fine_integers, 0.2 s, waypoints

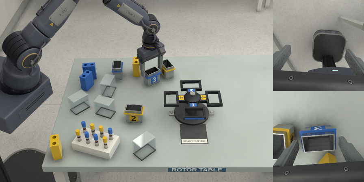R 434 -536 71, 0 0 -100, -87 49 0, 80. L 434 186 364, 0 0 -100, 0 -100 0, 110. Base. Camera -719 -1106 1015, 67 38 -64, 45 -89 -5
43397,-53576,7050,15933,-27063,-44,8018,43426,18574,36350,-31406,-1,37,11000,0,0,0

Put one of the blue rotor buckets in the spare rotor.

43386,-53584,6731,15930,-27113,12,5218,43402,18567,36361,-31413,-1,18,11000,-2,-1,2
